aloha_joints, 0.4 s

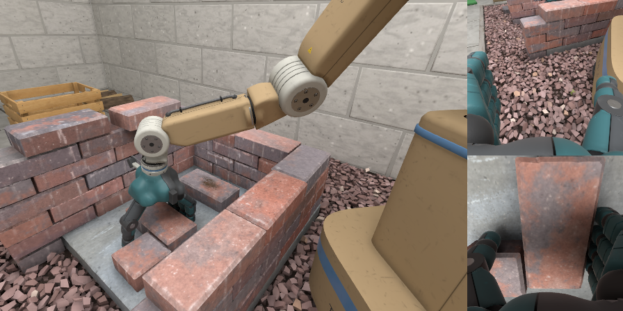R joints 42 23 58 18 -71 141, 616 -378 93, 7 -7 -99, -77 -64 -1, 142, tips 0 -86 180, 43 83 184, 14 83 184, -14 83 184, -43 83 184. L joints -6 51 82 135 -68 -31, 377 356 275, 35 -87 -35, -93 -38 0, 156, tips 0 97 180, 43 -93 183, 14 -93 183, -14 -93 183, -43 -93 183. Torso joints 41. Camera 513 159 581, -16 -87 -47, -99 16 4
[-0.100, 0.886, 1.429, 2.361, -1.193, -0.545, 1.00, 0.000, 0.097, 0.180, 0.043, -0.093, 0.183, 0.014, -0.093, 0.183, -0.014, -0.093, 0.183, -0.043, -0.093, 0.183, 0.731, 0.407, 1.012, 0.317, -1.239, 2.466, 0.91, 0.000, -0.086, 0.180, 0.043, 0.083, 0.184, 0.014, 0.083, 0.184, -0.014, 0.083, 0.184, -0.043, 0.083, 0.184, 0.041]

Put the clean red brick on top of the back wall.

[-0.101, 0.887, 1.430, 2.362, -1.192, -0.545, 1.00, 0.000, 0.097, 0.180, 0.043, -0.093, 0.183, 0.014, -0.093, 0.183, -0.014, -0.093, 0.183, -0.043, -0.093, 0.183, 0.735, 0.423, 0.985, 0.339, -1.240, 2.424, 0.78, 0.000, -0.074, 0.180, 0.043, 0.070, 0.184, 0.014, 0.070, 0.184, -0.014, 0.070, 0.184, -0.043, 0.070, 0.184, 0.040]
